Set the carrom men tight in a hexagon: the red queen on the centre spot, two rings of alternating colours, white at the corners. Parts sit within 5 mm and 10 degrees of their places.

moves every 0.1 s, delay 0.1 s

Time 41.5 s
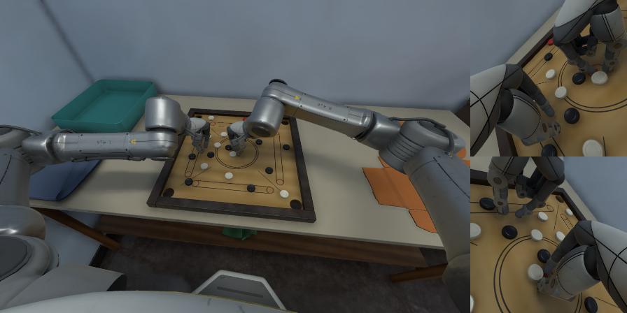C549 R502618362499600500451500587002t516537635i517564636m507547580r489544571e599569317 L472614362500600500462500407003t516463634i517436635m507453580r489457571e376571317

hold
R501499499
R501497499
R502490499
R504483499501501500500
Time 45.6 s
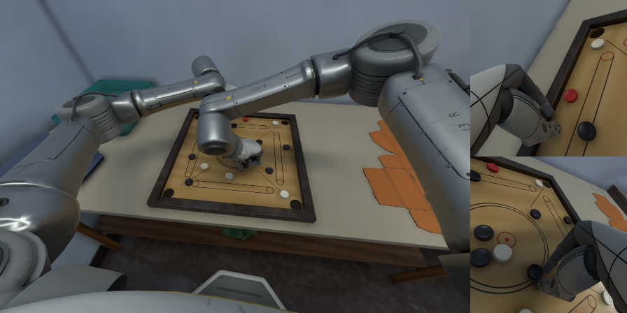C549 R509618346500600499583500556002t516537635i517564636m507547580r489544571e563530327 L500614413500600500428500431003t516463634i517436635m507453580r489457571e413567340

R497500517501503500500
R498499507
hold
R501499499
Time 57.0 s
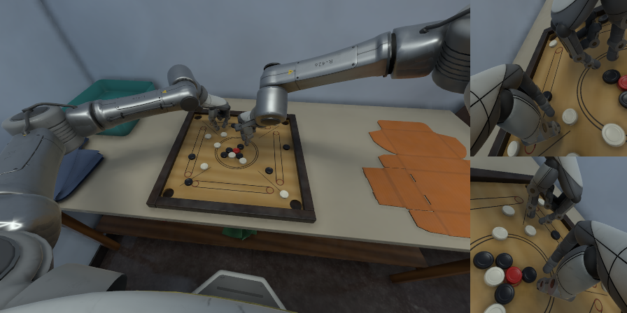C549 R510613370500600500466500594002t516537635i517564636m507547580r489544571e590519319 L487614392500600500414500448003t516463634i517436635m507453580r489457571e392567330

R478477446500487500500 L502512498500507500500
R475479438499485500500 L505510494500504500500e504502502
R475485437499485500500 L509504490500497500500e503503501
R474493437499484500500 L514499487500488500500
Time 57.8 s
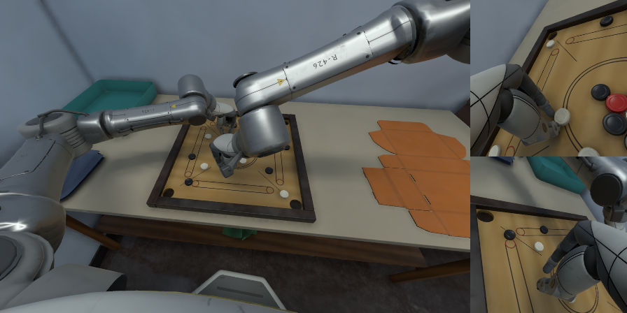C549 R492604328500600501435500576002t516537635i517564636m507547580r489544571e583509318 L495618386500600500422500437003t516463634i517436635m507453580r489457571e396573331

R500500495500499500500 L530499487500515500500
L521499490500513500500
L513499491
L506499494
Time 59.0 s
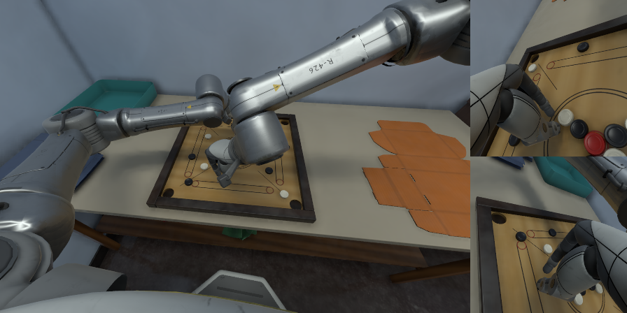C549 R491604325500600500433500574002t516537635i517564636m507547580r489544571e582509318 L508615380500600500414500448003t516463634i517436635m507453580r489457571e404572336

R491496500 L491486520500479500500
R480493502 L487484528500472500500
R464490504 L485485532500468500500
R450491506 L485489532501467500500
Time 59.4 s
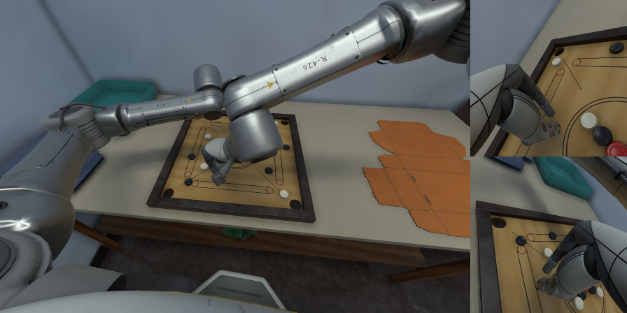C549 R488603325500600500433500574002t516537635i517564636m507547580r489544571e578509319 L505610386500600500427500432003t516463634i517436635m507453580r489457571e405571336

R443498507 L485494533501467501500
R446506507500500501500e450512507 L486499531501468501500e519500508
R459508506 L490501524501475501500
R474507503 L494501514501484501500
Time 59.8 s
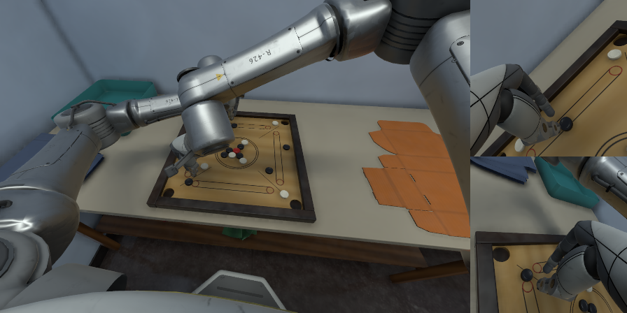C549 R468602328501600500433501574002t516537635i517564636m507547580r489544571e559510322 L499606400501600499465500406003t516463634i517436635m507453580r489457571e411571339

R488503501 L498500506501492501500
hold
R501499499
hold
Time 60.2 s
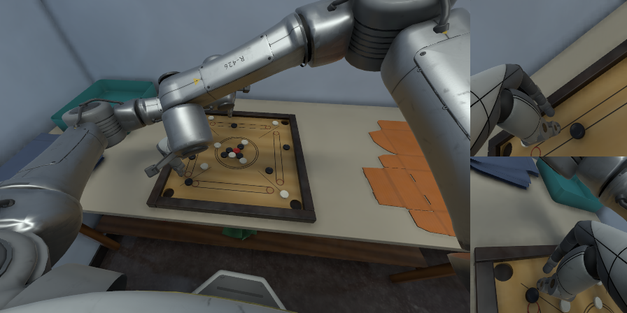C549 R458604330500600500433500574002t516537635i517564636m507547580r489544571e552513322 L497607406500600500485500401003t516463634i517436635m507453580r489457571e414571340

R501501498 L501499499500500500500
R502509496 L503497501500498500500
R502519493 L506495503500495500500
R503523492 L511492507500490500500
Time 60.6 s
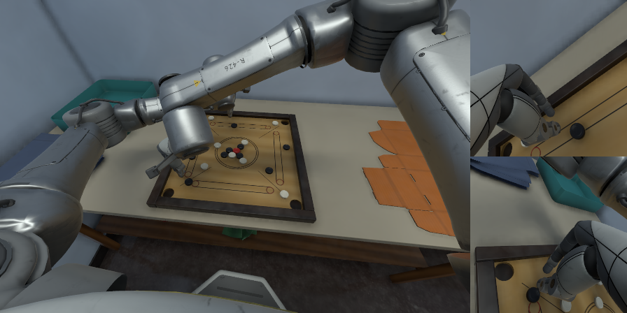C549 R459605330500600500433500574002t516537635i517564636m507547580r489544571e552514323 L497607406500600500485500401003t516463634i517436635m507453580r489457571e414571340

R503523493 L514491509500486500500
R502521495 L516492511500485500500
R502519498 L516495511500485500500
R507511503 L517496511501484501500
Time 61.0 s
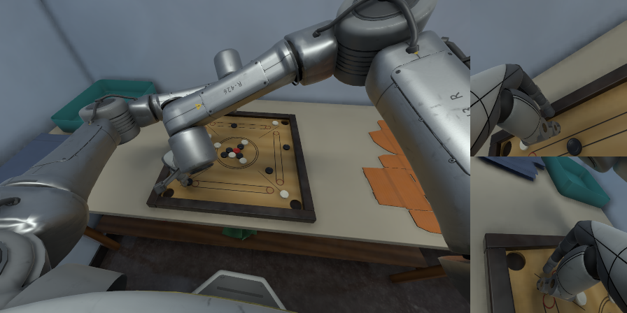C549 R459615327500600500433500574002t516537635i517564636m507547580r489544571e550520325 L502604410500600499503499400003t516463634i517436635m507453580r489457571e424570343

R516504508 L516499510501485501500
R530499514500499500500 L513500507501489500500
R540498517 L508500504500493500500
R546499519500498500500
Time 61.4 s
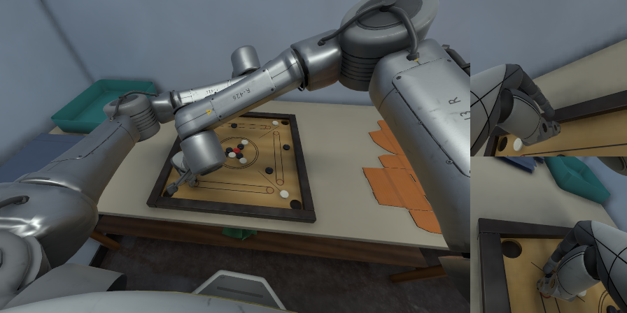C549 R465618330500600500432500573002t516537635i517564636m507547580r489544571e555522325 L507604414500600500523500403003t516463634i517436635m507453580r489457571e437569345

R548500519 L501499500
R547499522500499500500 L500500499501499500500
R545499523500499500500e539491491
R538499524
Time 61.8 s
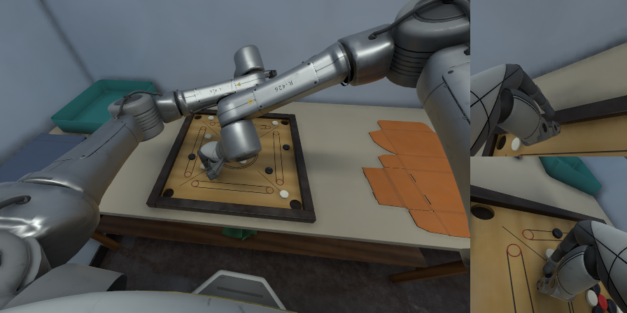C549 R482618338500600500431500572002t516537635i517564636m507547580r489544571e574519323 L508604415500600500526499403003t516463634i517436635m507453580r489457571e438569345

R529499523500499500500
R519499518
R511499513
R505499506
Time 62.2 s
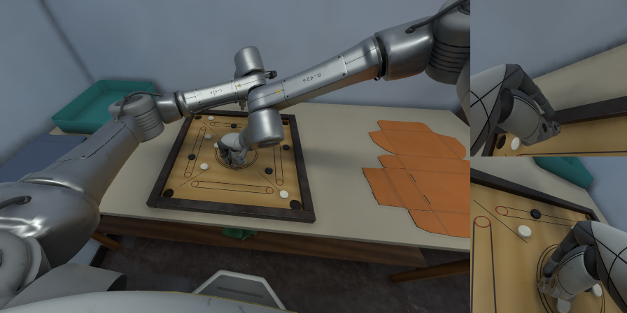C549 R497618348499600500430500571002t516537635i517564636m507547580r489544571e584517320 L508604415500600500526500404003t516463634i517436635m507453580r489457571e438569345

hold
hold
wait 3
R499500498500499500500
hold
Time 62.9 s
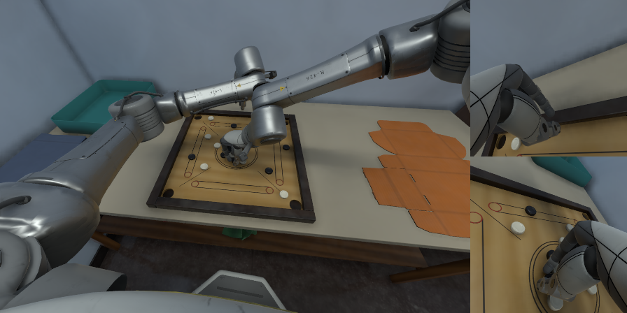C549 R498618350499600500430500571002t516537635i517564636m507547580r489544571e585516320 L508604415500600500526500404003t516463634i517436635m507453580r489457571e438569345

R500500498
hold
hold
R499490497
R499482496500501499500
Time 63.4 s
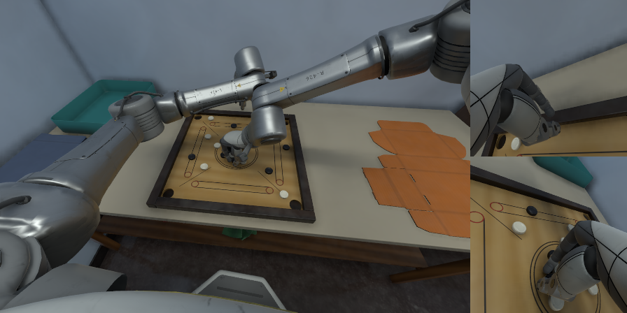C549 R498618350499600500429500571002t516537635i517564636m507547580r489544571e585516320 L508604415500600500526500404003t516463634i517436635m507453580r489457571e438569345

R507481497501506499500
R519484499500512500500
R536481502500520500500
R549475503500527500500
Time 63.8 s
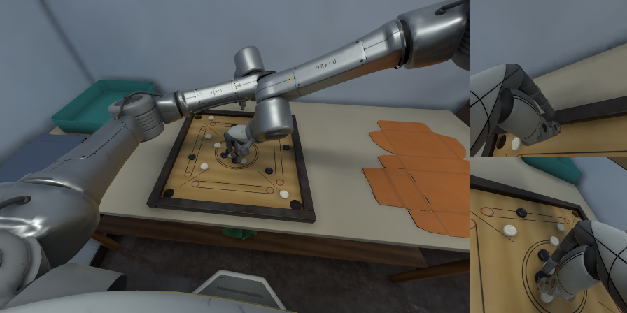C549 R503611349500600500438500578002t516537635i517564636m507547580r489544571e588511317 L508604415500600500526500404003t516463634i517436635m507453580r489457571e438569345

R556472503500531500500e533480476
R557472503500532500500e529478474
R556474503500533499500e526482475
R556475504500533499500e524485476 L501498499
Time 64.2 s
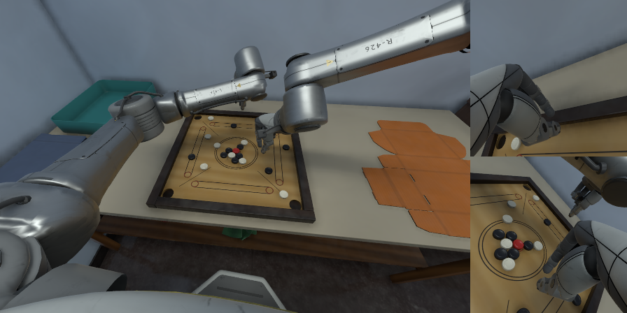C549 R525600351499600501476499597002t516537635i517564636m507547580r489544571e601503307 L508604415500600500526500404003t516463634i517436635m507453580r489457571e438569345

R557477504499532499500e521488477 L508496498
R557478504499532499500 L518493496
R557481504499533499500 L533490494
R557482504500533498500 L544488492e542487502
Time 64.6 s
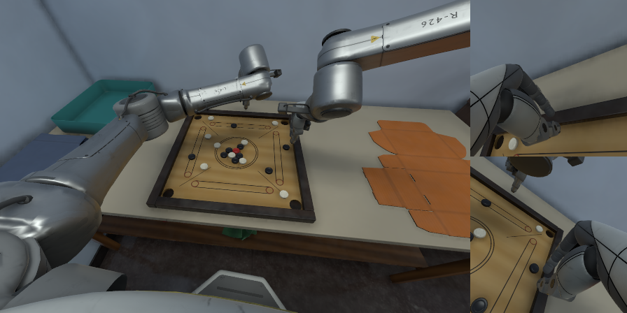C549 R548591353499600500521500598002t516537635i517564636m507547580r489544571e611498297 L513603414500600500527500404003t516463634i517436635m507453580r489457571e441568345

R557484504500533498500 L551491491
R557485504500532499500 L551496491
R556486504499532499500e511498487 L551504491
R554487504499531499500e507498490 L548509491
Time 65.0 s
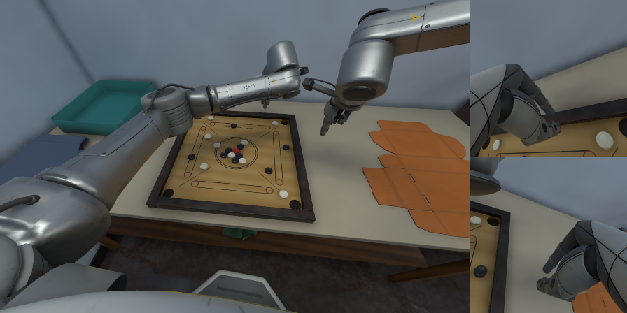C549 R568586354499600501558500582002t516537635i517564636m507547580r489544571e618496289 L531600411500600500527500404003t516463634i517436635m507453580r489457571e459564345

R541490503500525499500 L536509493
R526494501500516499500 L522507495
R511496500500507499500 L509503497
hold
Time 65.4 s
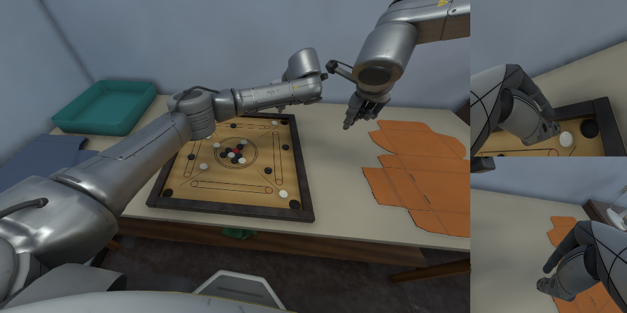C549 R586582355499600500583501556002t516537635i517564636m507547580r489544571e621495284 L547604408500600500526500404003t516463634i517436635m507453580r489457571e474564341

R499499500500501499500
hold
L499499499
hold
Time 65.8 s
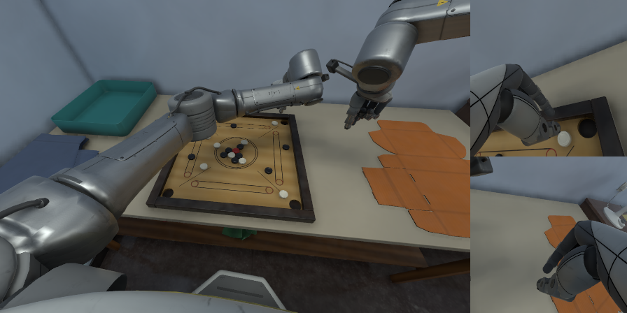C549 R587582355500600500584500555002t516537635i517564636m507547580r489544571e621495285 L547604408500600500526500404003t516463634i517436635m507453580r489457571e475564340

hold
R498498499 L498498499
L497498499
R498498500
hold
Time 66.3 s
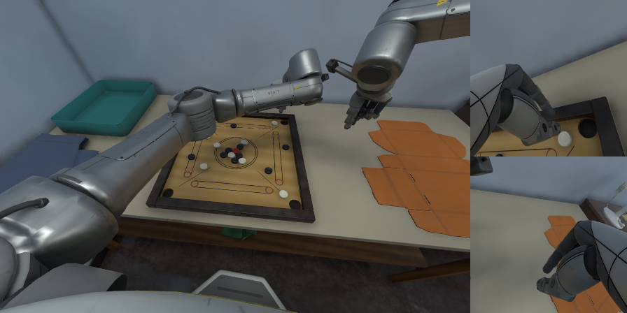C549 R586582355500600500584500555002t516537635i517564636m507547580r489544571e621495285 L547604408500600500526500404003t516463634i517436635m507453580r489457571e475564341

hold
hold
L501509496
L503519494500501500500
L504525494
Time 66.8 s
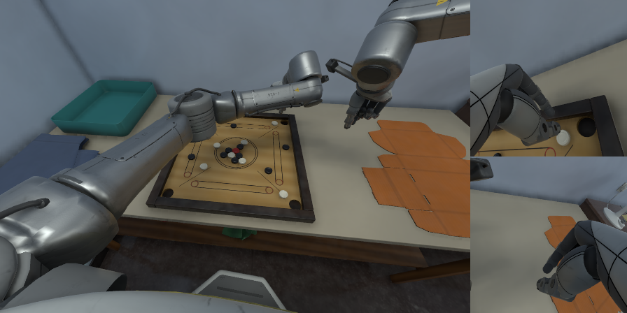C549 R586582356500600500584500555002t516537635i517564636m507547580r489544571e621495285 L547605408500600500526500404003t516463634i517436635m507453580r489457571e475565340

L503523495
L502521496
L499518497500499500500e503507497
L491511494500497500500
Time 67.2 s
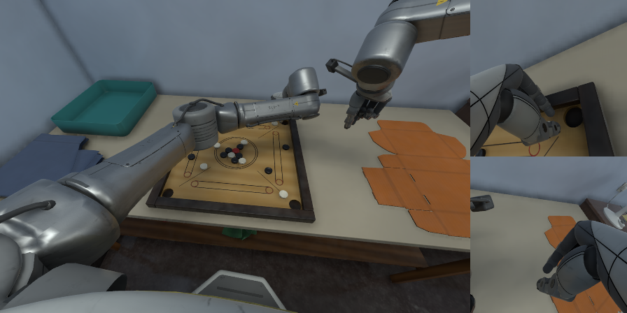C549 R586582356500600500584500555002t516537635i517564636m507547580r489544571e621495285 L549616406500600500526500403003t516463634i517436635m507453580r489457571e476570339

L482503489500493500500
L475499479500486500500
L470498471500479500500e483507503
L468499461500480500500e476507504
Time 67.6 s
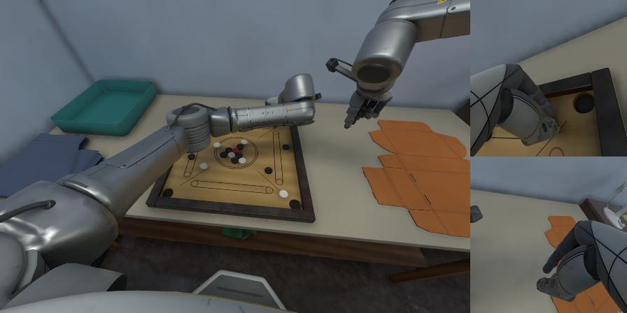C549 R586581356500600500583500555002t516537635i517564636m507547580r489544571e621495285 L542618400500600500539500408003t516463634i517436635m507453580r489457571e471574339

R498500499 L467498455499486500500e469504506
R493504500 L467499450499497501500e460496509
R485511501 L468499450499507501500e453483511
R473523503 L469500455499517501500e449473511
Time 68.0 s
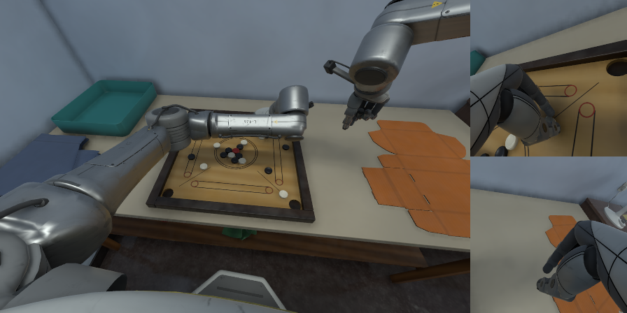C549 R585583356500600500584500555002t516537635i517564636m507547580r489544571e620495286 L529618383500600502551501414003t516463634i517436635m507453580r489457571e456576342

R464534505 L471499461498524501500e449469508
R460546506 L473499468498527501500e450477503
R461549505 L475499474498525501500e456485499
R470541503 L479500482498517501500
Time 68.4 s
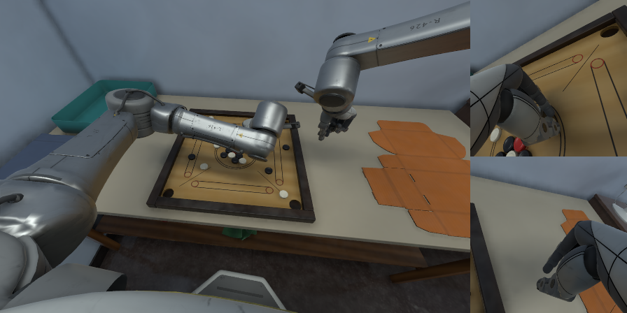C549 R571599358500600500584500555002t516537635i517564636m507547580r489544571e611500299 L518618368500600502521501402003t516463634i517436635m507453580r489457571e436566346

R481526501 L483499488
R492512500 L491498493i499500500
hold
L500499499
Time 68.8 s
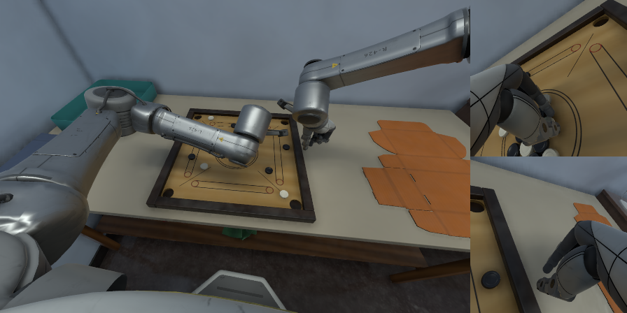C549 R564609359500600500584500555002t516537635i517564636m507547580r489544571e603508308 L512618364500600500511500401003t516463634i517436635m507453580r489457571e426563345

hold
hold
hold
hold
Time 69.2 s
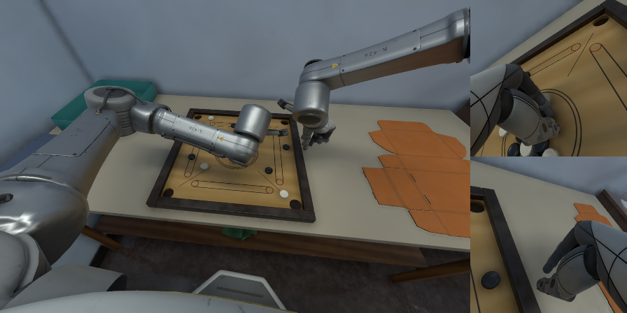C549 R564608359500600500584500555002t516537635i517564636m507547580r489544571e603508308 L512618364500600500511500401003t516463634i517436635m507453580r489457571e426563345

R501499499
hold
L500500500
hold
L500499499
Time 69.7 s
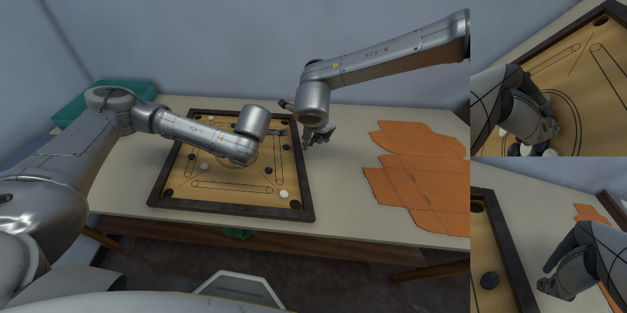C549 R565608359500600500583500555002t516537635i517564636m507547580r489544571e603508308 L512618364500600500511500401003t516463634i517436635m507453580r489457571e426563345

R500498499
R501496499
R503495498 L501495499
R504495498 L503486499
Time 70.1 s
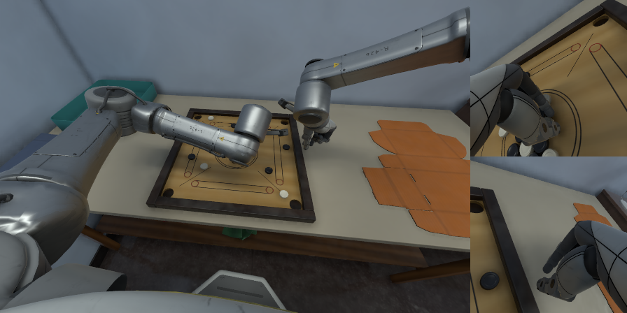C549 R565608359500600500584500555002t516537635i517564636m507547580r489544571e603507308 L512618364500600500511500401003t516463634i517436635m507453580r489457571e426563345

R501498499 L497482501500501500500
R496503500 L486485503500502500500
R489508501 L469488506500503499500
R482510502 L451489509500505499500e447485486
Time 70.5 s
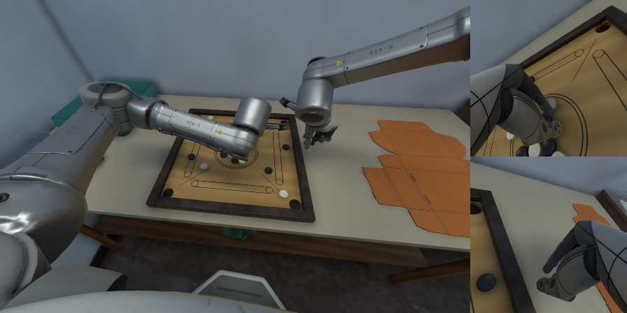C549 R565608359500600500584500555002t516537635i517564636m507547580r489544571e603507308 L510613365499600500510500400003t516463634i517436635m507453580r489457571e424560345

R474510503 L439494512500506500500
R468509503 L436503512500506500500
R470509503 L445510510500505500500
R478506502 L462510507500504500500
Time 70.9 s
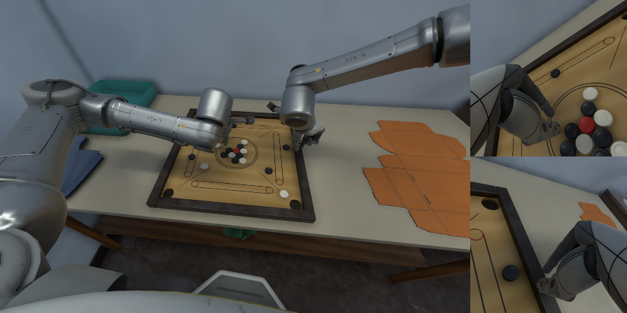C549 R556612361500600500584500555002t516537635i517564636m507547580r489544571e596511314 L489611370500600500502500400003t516463634i517436635m507453580r489457571e400556337

R489503501 L480506503
R497501500 L493502500
hold
hold
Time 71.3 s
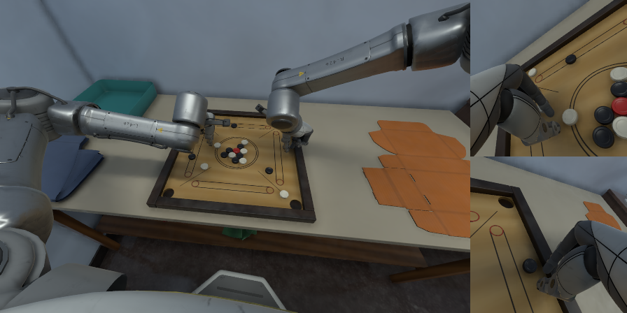C549 R550614362500600500584500555002t516537635i517564636m507547580r489544571e591513317 L478614372500600500498500400003t516463634i517436635m507453580r489457571e389556330

hold
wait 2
L502499499
R501499499
hold
